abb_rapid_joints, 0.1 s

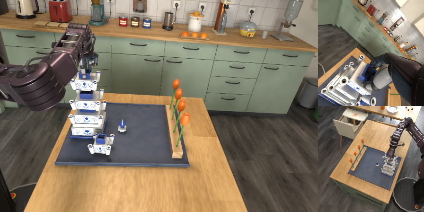R joints 112 58 -90 126 111 -61 -1, 382 -82 1136, 0 0 -100, 33 94 0, 37, tips 13 15 104, 20 64 105, 5 65 105, -9 36 47, -18 35 42. Torso joints 688. Base. Camera 294 -925 1534, 37 76 -54, 92 -38 9
MoveAbsJ [112.0,57.6,-90.5,125.8,111.1,-60.7,-1.3], vmax, fine, tool0;
g_MoveTo 36.6;
Set_thumb [13.0,15.4,104.3];
Set_index [20.1,64.5,105.2];
Set_middle [5.2,64.7,104.8];
Set_ring [-8.9,35.8,46.7];
Set_little [-18.4,35.4,42.2];
Set_torso [687.7];
Set_base [0.0,0.0,0.0];

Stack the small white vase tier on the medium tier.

MoveAbsJ [111.9,57.7,-90.5,125.9,111.2,-60.7,-1.5], vmax, fine, tool0;
g_MoveTo 21.9;
Set_thumb [14.8,38.1,98.3];
Set_index [18.9,52.7,103.2];
Set_middle [4.9,53.0,101.6];
Set_ring [-9.1,36.0,46.4];
Set_little [-18.1,35.4,42.2];
Set_base [0.1,0.0,0.0];
